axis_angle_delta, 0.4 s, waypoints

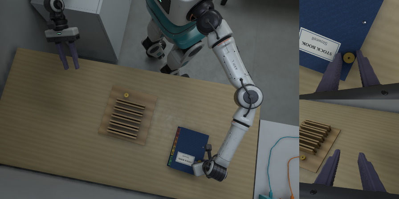R 606 12 225, 34 69 -64, 84 -53 -13, 41. L 330 719 47, 0 0 -100, -95 31 0, 33. Base. Camera 476 479 1106, -10 -16 -98, -84 54 0

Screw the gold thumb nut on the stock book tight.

right position: -0.1 0.1 0.0
left position: 0.0 0.0 0.0; rotation: 0.00 0.00 1.00 47.7
base: 0.0 0.0 0.0
